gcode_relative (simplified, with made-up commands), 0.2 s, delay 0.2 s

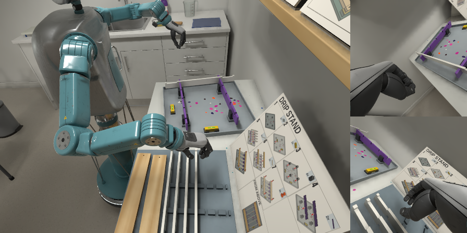R 393 -552 119, 10 10 -99, 100 0 10, 19, tips 15 30 124, 21 64 126, 4 64 125. L 483 159 211, 0 0 -100, -95 32 0, 0, tips 14 -42 123, 21 -50 125, 4 -49 124. Base. Camera 282 -989 675, 9 76 -65, 98 -19 -8

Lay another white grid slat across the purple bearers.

T1 G91 G1 X-8.3 Y-28.6 Z-13.5 A-1.3 B1.5 C-4.3 S18.0
